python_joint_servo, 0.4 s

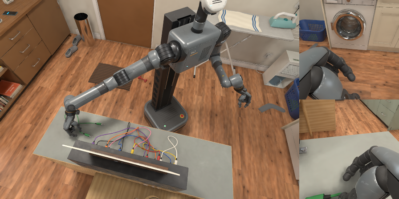R joints -23 52 71 36 70 -59 -9, 47 -856 29, 44 22 -87, 20 -97 -14, 11, tips 17 27 123, 25 66 125, 6 44 75, -13 40 66. L joints -12 25 -26 126 -19 -81 115, 482 239 87, 48 -30 -83, -35 -93 14, 12, tips 17 -27 123, 25 -66 125, 6 -44 75, -13 -40 67. Torso joints 716. Base. Camera 594 -684 1076, -43 31 -85, 52 85 5
right.servo_j([-0.407, 0.909, 1.233, 0.624, 1.213, -1.035, -0.156])
right.gripper.move(0.011)
right.move_thumb(0.017, 0.027, 0.123)
right.move_index(0.025, 0.066, 0.125)
right.move_middle(0.006, 0.044, 0.075)
right.move_ring(-0.013, 0.040, 0.066)
left.servo_j([-0.218, 0.440, -0.462, 2.192, -0.334, -1.407, 2.002])
left.gripper.move(0.012)
left.move_thumb(0.017, -0.027, 0.123)
left.move_index(0.025, -0.066, 0.125)
left.move_middle(0.006, -0.044, 0.075)
left.move_ring(-0.013, -0.040, 0.067)
torso.move(0.716)
base.move(0.000, 0.000, 0.000)

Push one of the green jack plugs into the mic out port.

right.servo_j([-0.405, 0.937, 1.233, 0.628, 1.269, -1.155, -0.271])
right.move_ring(-0.013, 0.040, 0.067)
left.move_thumb(0.017, -0.026, 0.123)
left.move_middle(0.006, -0.044, 0.074)
